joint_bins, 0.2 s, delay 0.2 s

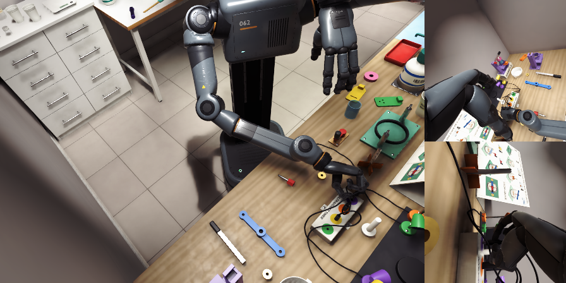R joints 45 12 -64 66 -25 -14 23, 661 174 63, 80 15 -58, 6 94 33, 1, tips 16 32 107, 25 54 109, 6 45 63, -14 43 56. L joints 104 60 -56 95 -97 98 -123, 509 47 461, 0 0 -100, -100 0 0, 96, tips 17 13 122, 29 -106 123, 6 -107 125, -18 -107 121. Torso joints 634. Base. Camera 996 -217 911, -60 -2 -80, 11 99 -12

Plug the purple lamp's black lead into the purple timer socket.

128 128 128 128 128 128 128 1 128 131 126 128 126 126 128 128 128 128 128 128 128 128 128 128 128 128 128 255 128 128 128 128 128 128 128 128 128 128 128 128 128 128 128 128
